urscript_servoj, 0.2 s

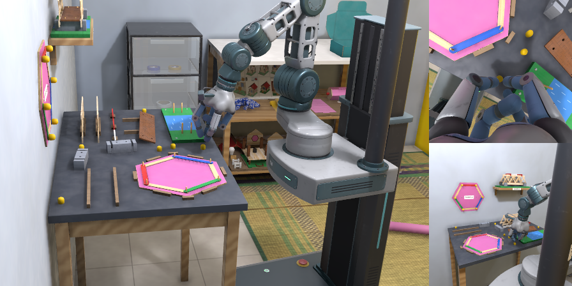R joints 101 -113 -9 139 11 34 114, 340 -151 830, 27 -9 -96, -32 -95 0, 19, tips 0 -18 158, 20 0 158, 0 20 158, 24 0 98. Torso joints 462. Camera 903 1321 1442, -34 -86 -38, -93 35 4
servoj([1.7642, -1.9806, -0.1549, 2.4320, 0.1857, 0.5974, 1.9906])
rq_move(225)
set_thumb([0.000, -0.018, 0.158])
set_index([0.020, 0.000, 0.158])
set_middle([0.000, 0.020, 0.158])
set_ring([0.024, 0.000, 0.098])
set_torso([0.462])

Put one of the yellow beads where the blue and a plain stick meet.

servoj([1.7439, -1.9922, -0.1244, 2.4350, 0.2138, 0.5731, 2.0145])
set_index([0.020, 0.000, 0.157])
set_middle([0.000, 0.021, 0.158])
set_ring([0.023, 0.000, 0.098])
